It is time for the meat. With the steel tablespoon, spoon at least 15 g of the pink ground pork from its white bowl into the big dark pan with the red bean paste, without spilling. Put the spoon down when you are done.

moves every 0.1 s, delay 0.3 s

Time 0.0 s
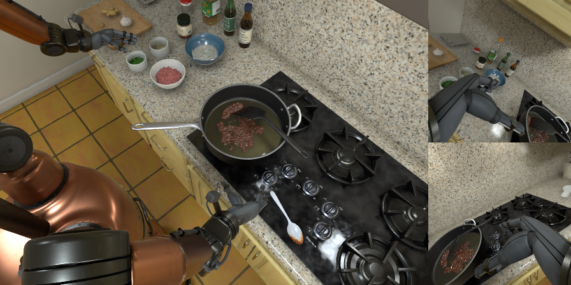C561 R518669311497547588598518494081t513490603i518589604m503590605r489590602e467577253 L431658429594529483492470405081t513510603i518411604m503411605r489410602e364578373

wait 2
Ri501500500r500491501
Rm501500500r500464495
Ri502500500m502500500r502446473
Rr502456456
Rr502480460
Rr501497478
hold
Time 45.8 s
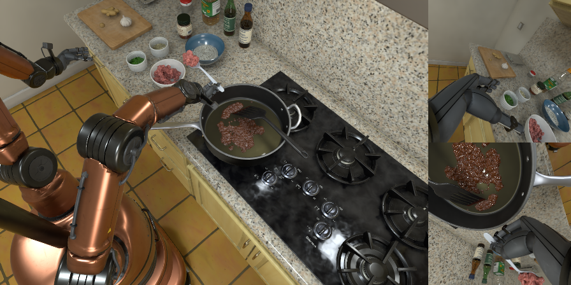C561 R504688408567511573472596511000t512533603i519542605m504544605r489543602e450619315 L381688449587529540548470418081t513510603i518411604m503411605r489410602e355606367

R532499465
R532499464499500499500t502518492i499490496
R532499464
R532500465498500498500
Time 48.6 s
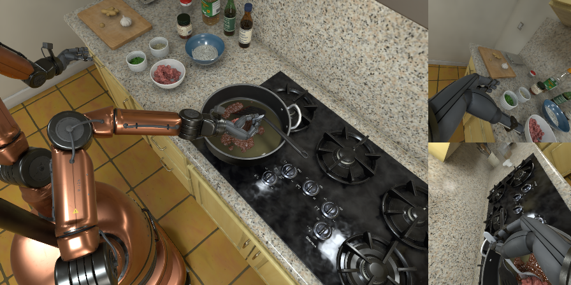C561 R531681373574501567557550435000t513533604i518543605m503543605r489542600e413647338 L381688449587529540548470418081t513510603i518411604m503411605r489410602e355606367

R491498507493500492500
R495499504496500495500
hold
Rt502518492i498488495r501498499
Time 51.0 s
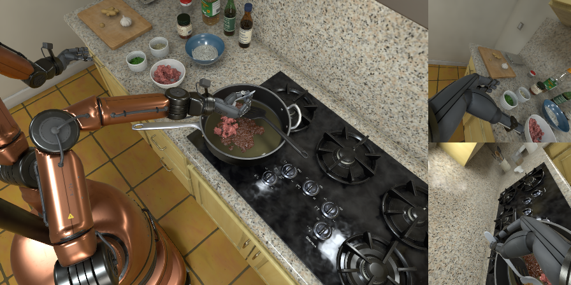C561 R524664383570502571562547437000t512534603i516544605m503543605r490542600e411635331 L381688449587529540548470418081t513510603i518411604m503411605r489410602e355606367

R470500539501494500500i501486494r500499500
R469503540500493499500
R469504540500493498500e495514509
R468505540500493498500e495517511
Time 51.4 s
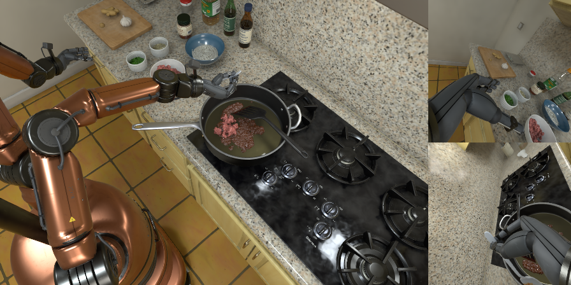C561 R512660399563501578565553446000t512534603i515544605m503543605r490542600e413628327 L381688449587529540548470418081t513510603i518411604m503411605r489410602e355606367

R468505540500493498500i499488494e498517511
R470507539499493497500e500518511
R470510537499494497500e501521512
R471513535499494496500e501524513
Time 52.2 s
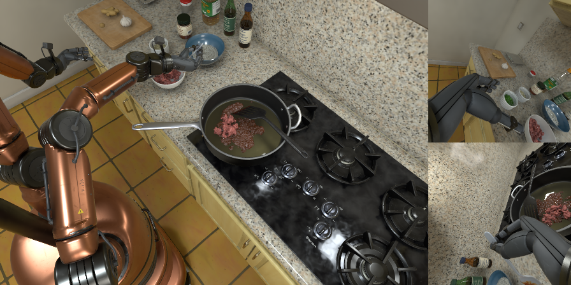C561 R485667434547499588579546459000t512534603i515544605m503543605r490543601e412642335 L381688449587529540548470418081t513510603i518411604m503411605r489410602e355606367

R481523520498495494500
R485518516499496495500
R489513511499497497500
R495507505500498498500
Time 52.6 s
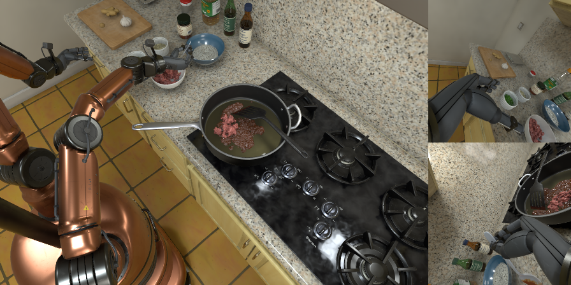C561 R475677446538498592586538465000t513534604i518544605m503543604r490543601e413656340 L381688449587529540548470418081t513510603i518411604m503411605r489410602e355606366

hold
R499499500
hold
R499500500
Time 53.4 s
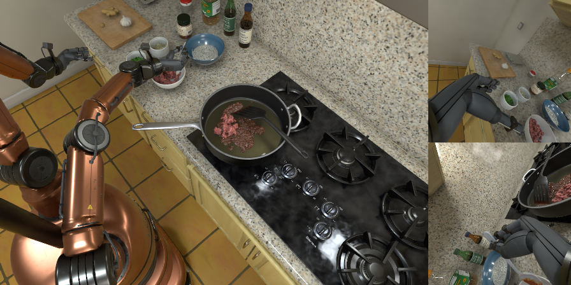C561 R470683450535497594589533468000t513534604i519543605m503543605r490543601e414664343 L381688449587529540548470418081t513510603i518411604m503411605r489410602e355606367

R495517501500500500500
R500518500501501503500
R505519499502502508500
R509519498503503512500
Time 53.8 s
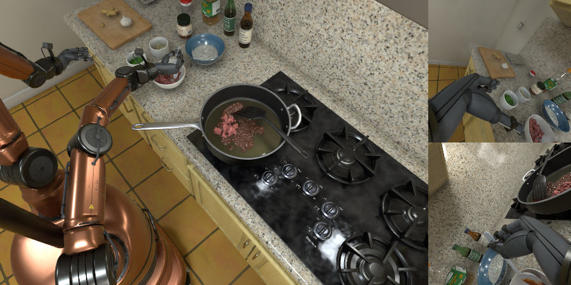C561 R465689451534497594591527467000t513534604i519543605m503543605r490543601e414671343 L381688449587529540548470418081t513510603i518411604m503411605r489410602e355606367

R511520497504504515500
R512520496504504516500
R512519495505504516500
R510518494505504517500
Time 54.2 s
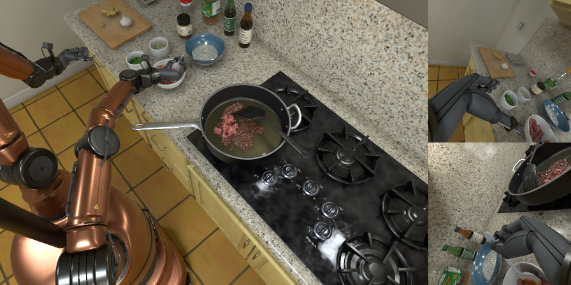C561 R468698451538499592585540465000t513534604i519543605m503543605r490543601e417675344 L381688449587529540548470418081t513510603i518411604m503411605r489410602e355606367

R509517494505503517500
R507517494505503516500
R505518494505504516500e510491500
R503518495505504517500e512491500
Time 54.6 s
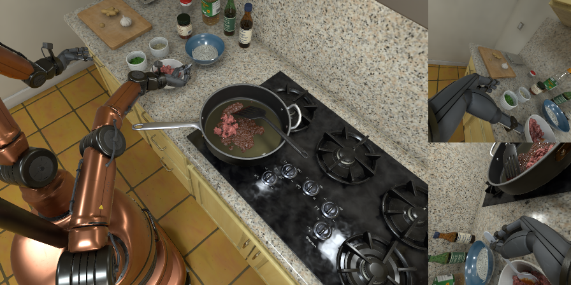C561 R473707448544502590569563465000t513534604i519543605m503543605r490543601e421674344 L381688449587529540548470418081t513510603i518411604m503411605r489410602e355606367

R501517496505503516500e509493501
R498517497505503515500e507496500
R497513498505502514500e509494501
R497509499503501512500e509493499
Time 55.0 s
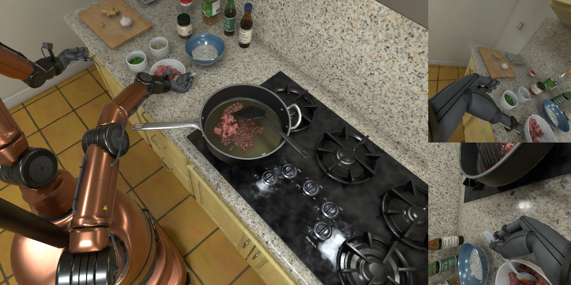C561 R475715446548506588549581468000t513534604i519543605m503543605r490543601e425670344 L381688449587529540548470418081t513510603i518411604m503411605r489410602e355606367

R498507500503500510500e509494499
R498506501503500509500
R499505500503500510500
R500505500503500510500
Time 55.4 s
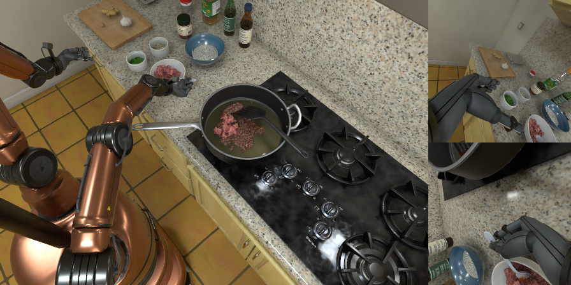C561 R474720446549510587531591472000t513534604i519543605m503543605r490543601e428667344 L381688449587529540548470418081t513510603i518411604m503411605r489410602e355606367

R501504499504500510500i497487494
R501505498504501511500
R501503496504502511500
R501503493504504511500
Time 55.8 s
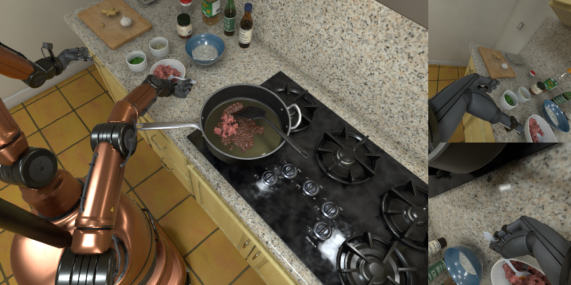C561 R474723446547512587517596477000t513533604i519543605m503543605r490543601e432665344 L381688449587529540548470418081t513510603i518411604m503411605r489410602e355606367

R501502489505506510500
R500500486505508510500
R499497486505509510500e500482496
R498496487505510509500e501483495
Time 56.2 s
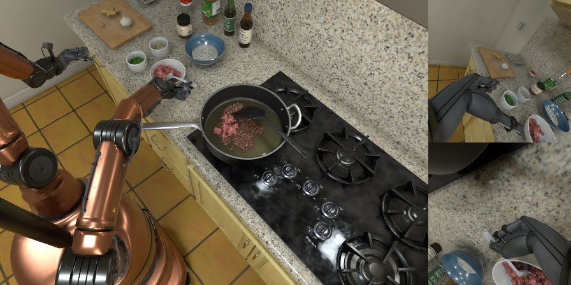C561 R475725444549514586500599484000t513533604i520542605m503543605r490543601e435661343 L381688449587529540548470418081t513510603i518411604m503411605r489410602e355606367

R499492489504510509500e498484495
R498488491504509508500e496485495
R497487493504507507500e497486495
R497487495504507506500e499487495
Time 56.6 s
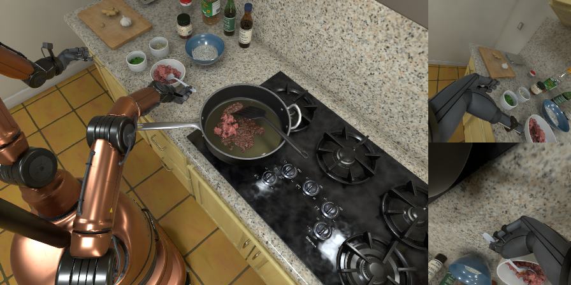C561 R474724437559515579484598493000t513533604i520542605m503544605r489544601e435654341 L381688449587529540548470418081t513510603i518411604m503411605r489410602e355606367

R498488497503506505500
R499492497502504504500
R500495498
hold
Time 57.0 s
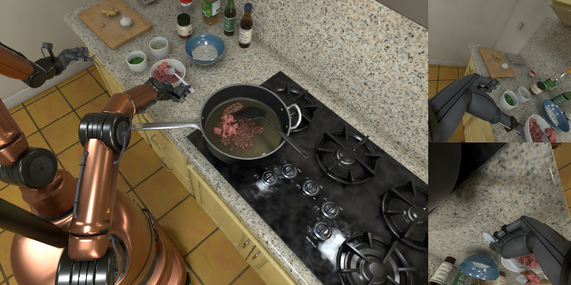C561 R473718435566517573474597501000t513533604i520542605m503544605r489544601e433647339 L381688449587529540548470418081t513510603i518411604m503411605r489410602e355606367

hold
hold
Ri496487493m501495498r501496498
hold
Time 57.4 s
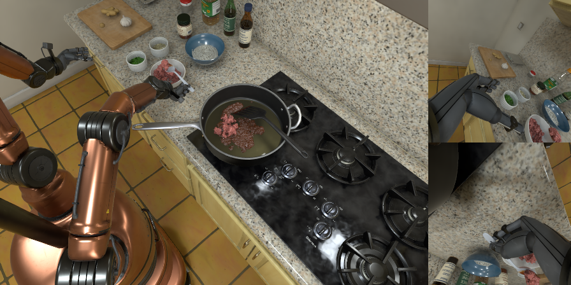C561 R473717434567518572472596503000t513533604i520542605m503544605r489544601e434645338 L381688449587529540548470418081t513510603i518411604m503411605r489410602e355606367

R500499500
R501493500501500500500
R503486499
R505478499502500501500
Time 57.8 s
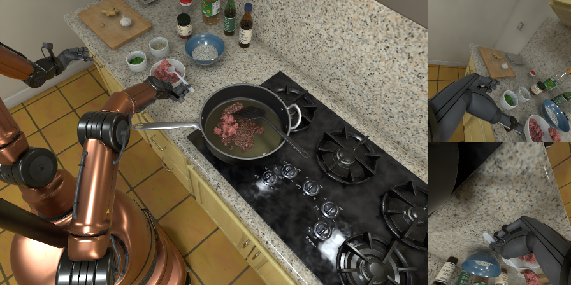C561 R473717434567518572472596503000t513533604i519542605m504544605r490544601e434645338 L381688449587529540548470418081t513510603i518411604m503411605r489410602e355606367

R507474498503500501500
R508471498503499501500
R508469499502499501500
R511469495502499501500
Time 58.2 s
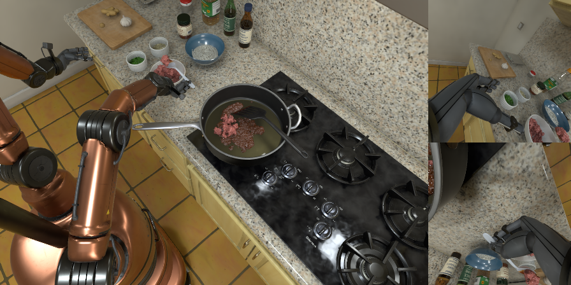C561 R475710434567517572471596505000t513533604i519542605m505544605r490544601e435642336 L381688449587529540548470418081t513510603i518411604m503411605r489410602e355606367

R515471490503500501500
R520477483502500501500
R525482477
R528486472501500500500
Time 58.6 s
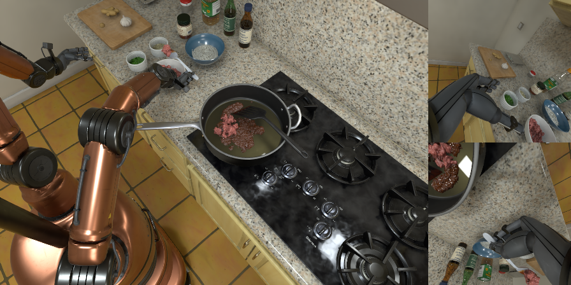C561 R480696432566515573470595508000t513533604i519542605m505544605r490544601e440634331 L381688449587529540548470418081t513510603i518411604m503411605r489410602e355606367

R530490469t503519492i497488494m499496498
R531493468
R532495466
R532497465t502520491i495487493m500495497
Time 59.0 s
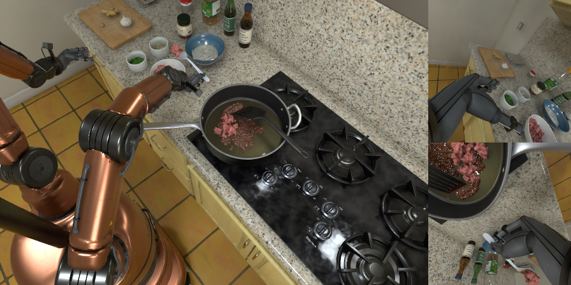C561 R491689421566514574469595510000t513533604i519542605m504544605r490544601e447625323 L381688449587529540548470418081t513510603i518411604m503411605r489410602e355606367

R532498465
R532498465
R533498464t503520491i498489494m501495497
R533499464499499499500
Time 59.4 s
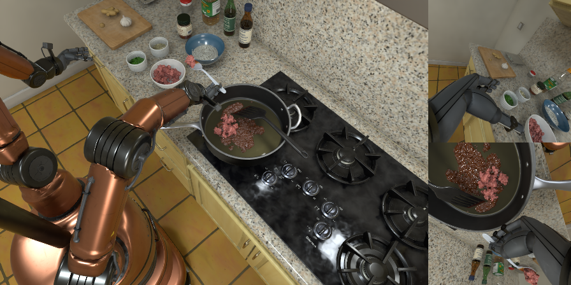C561 R505688406566514574470595510000t513532604i520541604m503543605r490544601e454618312 L381688449587529540548470418081t513510603i518411604m503411605r489410602e355606367

R532499464i500490495
R532499465499500499500i502492497m500495498
R532499465i501491496m500496498
R532500465499500498500i498488494
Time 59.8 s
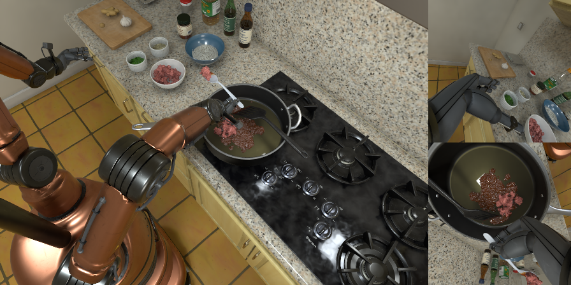C561 R519687390566514574470595508000t513533604i515542604m504543604r490543601e465615300 L381688449587529540548470418081t513510603i518411604m503411605r489410602e355606367

R532501465498500497500
R530503467496500495500
R528505470494500493500i496487494m501495498
R520508478491500491500
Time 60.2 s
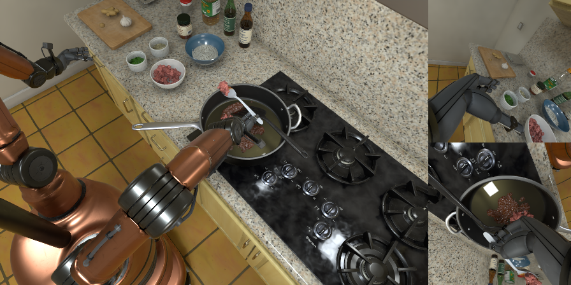C561 R534687374566513574473596507000t514533604i519542605m503543605r490543601e475615286 L381688449587529540548470418081t513510603i518411604m503411605r489410602e355606367

R512510486489500489500
R505509493489500488500
R503505496489500487500t501520491i498489494m499496498
R501500498489501487500
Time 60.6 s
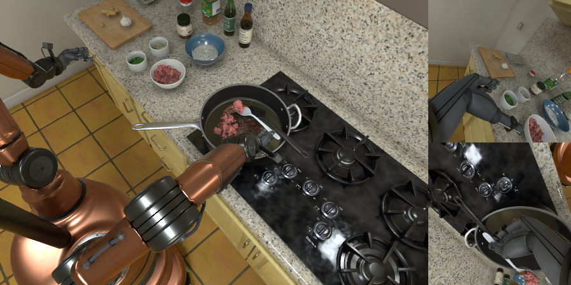C561 R544690362568514572485599495000t514533604i518542605m505543605r490544601e478616281 L381688449587529540548470418081t513510603i518411604m503411605r489410602e355606367

R499496500489501487500
R497494501489501486500m500495497
R496493503488500486500
R494492505488500486500
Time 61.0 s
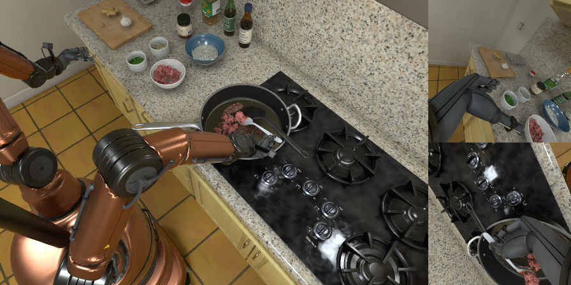C561 R545692361570513570503598478000t513533604i518542604m503543605r490544601e461614303 L381688449587529540548470418081t513510603i518411604m503411605r489410602e355606367

R493493506488501486500
R491493507488501486500
R490492508488500486500
R489491508488500486500
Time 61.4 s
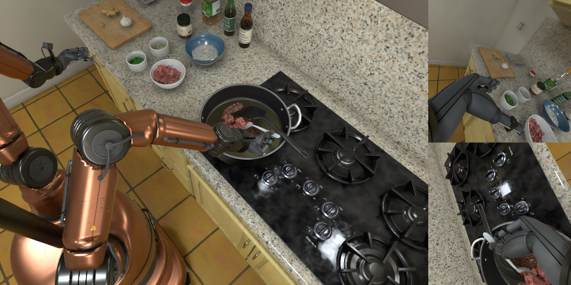C561 R543689362572511568523589461000t513533604i518542604m503543605r490543601e443620320 L381688449587529540548470418081t513510603i518411604m503411605r489410602e355606367

R488491509488500486500
R488490510489500486500
R488490510489501486500
R487490510488501486500
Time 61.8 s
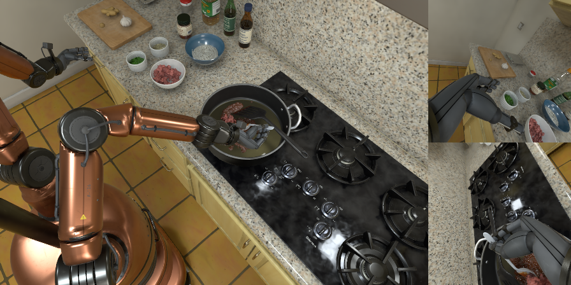C561 R538686366575508566541573445000t513533604i518542604m503543604r490543601e428631331 L381688449587529540548470418081t513510603i518411604m503411605r489410602e355606367

R486491511488500486500
R486493511488500487500
R486494511489500488500
R488496510491500489500e484522504
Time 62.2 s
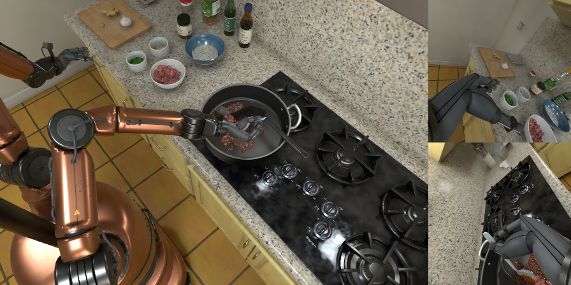C561 R533681371576504565554552434000t513533604i518542605m503543604r490543600e416642336 L381688449587529540548470418081t513510603i518411604m503411605r489410602e355606367

R491497507493500491500e488521504
R494498504496500495500
hold
R500501500
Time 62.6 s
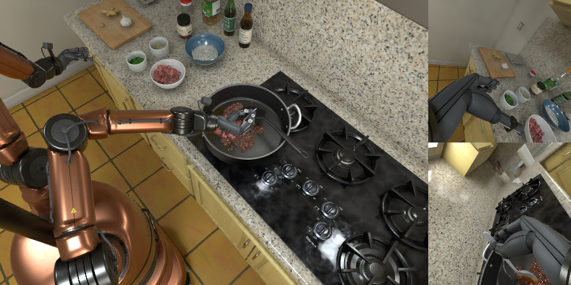C561 R527679376576501564561530427000t514533604i518542605m503543604r490543600e408651338 L381688449587529540548470418081t513510603i518411604m503411605r489410602e355606367

hold
hold
hold
hold
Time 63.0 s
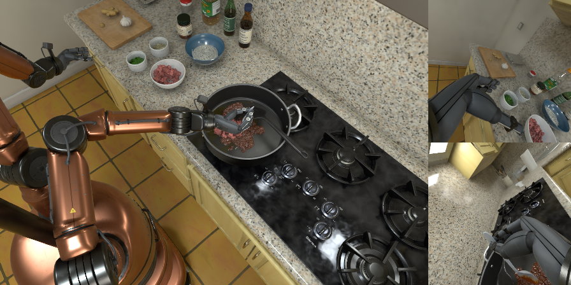C561 R526679377576500564562527426000t514533604i518542605m503543604r490543600e406654338 L381688449587529540548470418081t513510603i518411604m503411605r489410602e355606367

hold
hold
R501494500502500503500
R502487501505500507500
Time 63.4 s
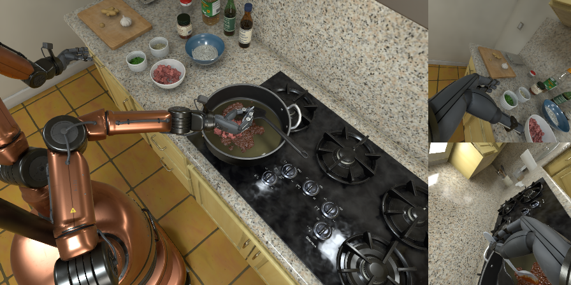C561 R526679377576500564562527426000t514533604i518542605m503543604r490543600e407654338 L381688449587529540548470418081t513510603i518411604m503411605r489410602e355606367

R503483501508499510500
R504481502510499512500
R504479503511500514500
R503480504511500515500
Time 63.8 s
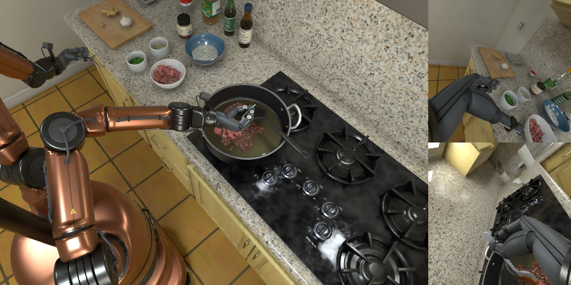C561 R527675377576502565560535428000t514533604i518542605m503543604r490543600e409647337 L381688449587529540548470418081t513510603i518411604m503411605r489410602e355606367

R499484507511499514500
R494488511512499514500
R487493518512500514500
R481498523511500513500
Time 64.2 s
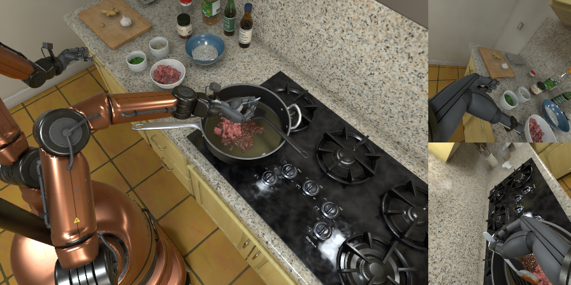C561 R528667378575507566550558436000t514533604i518542605m503543604r490543600e420626326 L381688449587529540548470418081t513510603i518411604m503411605r489410602e355606367

R476504527509500511500
R472507530508500510500
R470510531508500509500
R470512531507500508500e505507507
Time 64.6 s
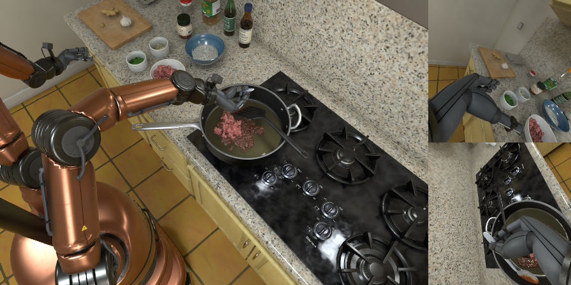C561 R522665387573510567537577448000t514533604i518542605m503543604r490543600e429616318 L381688449587529540548470418081t513510603i518411604m503411605r489410602e355606367

R469512532507501508500e504509509
R469513532507501508500e503511511
R468515532507500507500e502514513
R469516532507500507500e502516514
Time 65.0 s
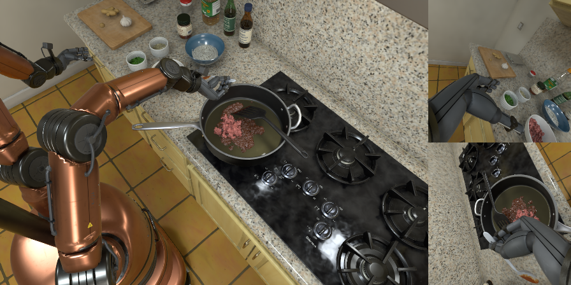C561 R509670401572512568526587458000t514533604i518542605m503543604r490543600e431618320 L381688449587529540548470418081t513510603i518411604m503411605r489410602e355606367

R469518531506500507500e502519516
R470521530506501506500e498522518
R471525529505500506500e498525519
R473529528504500505500e499528518
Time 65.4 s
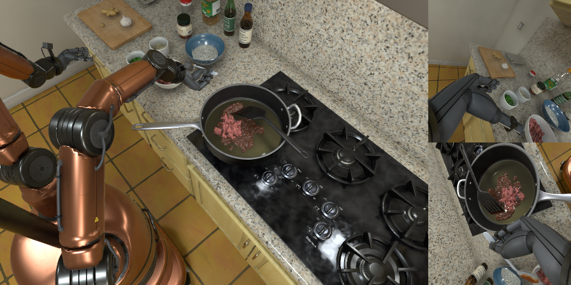C561 R495677416572513569515593467000t514533604i518542605m503543604r490543600e432624325 L381688449587529540548470418081t513510603i518411604m503411605r489410602e355606367

R477533524503500503500
R481536520503500502500
R483537517
R485535515501499501500
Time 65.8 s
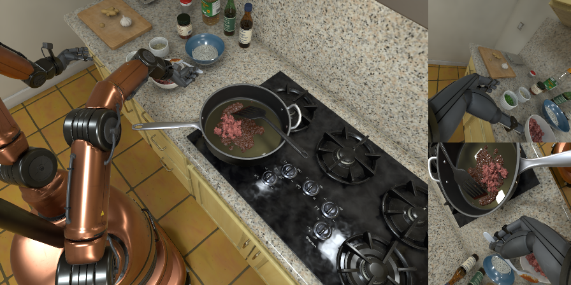C561 R482689429571514569507596473000t514533604i518542605m503543604r490543600e431636333 L381688449587529540548470418081t513510603i518411604m503411605r489410602e355606367

R488532513501499501500
R490528510501500501500
R493523507
R496519505
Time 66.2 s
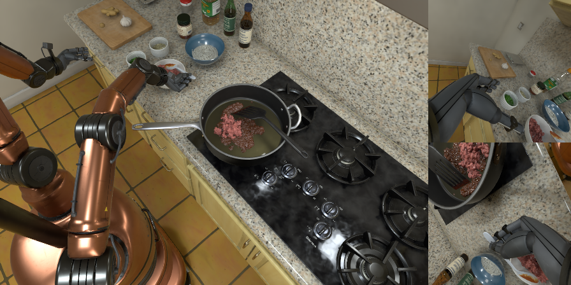C561 R475705436571514569506597475000t514533604i518542605m503543604r490543600e429651340 L381688449587529540548470418081t513510603i518411604m503411605r489410602e355606367

R497516503t500520491i498489495m501494497r500499499
R498513501
R499511500
R500511500i501491496m500495498
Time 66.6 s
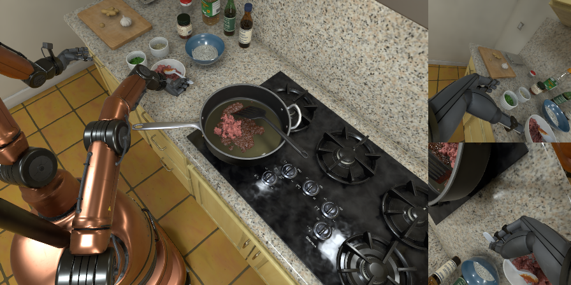C561 R472715439571514569505597476000t513533604i518542605m503543604r490543600e429662343 L381688449587529540548470418081t513510603i518411604m503411605r489410602e355606367

R500509500
R500506500
R500503500i500489495r500499500
hold
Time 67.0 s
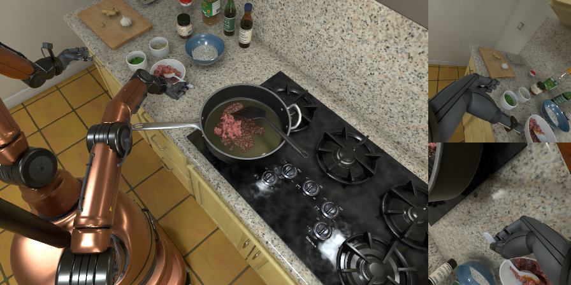C561 R472720440571514569505597476000t512533604i516543605m504543605r490543600e429667344 L381688449587529540548470418081t513510603i518411604m503411605r489410602e355606367

hold
hold
hold
hold
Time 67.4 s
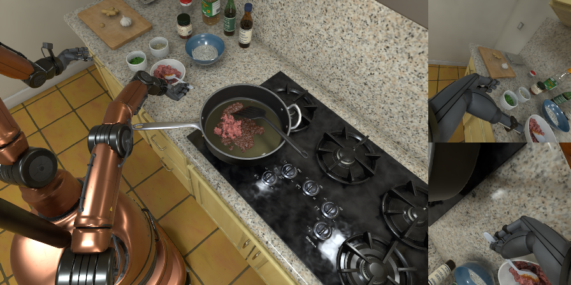C561 R472722440571514569505597476000t512533604i518543605m503544605r490544601e429668344 L381688449587529540548470418081t513510603i518411604m503411605r489410602e355606367

R500498499
hold
R500499500t502519491i498488494m501494496r500497499
hold
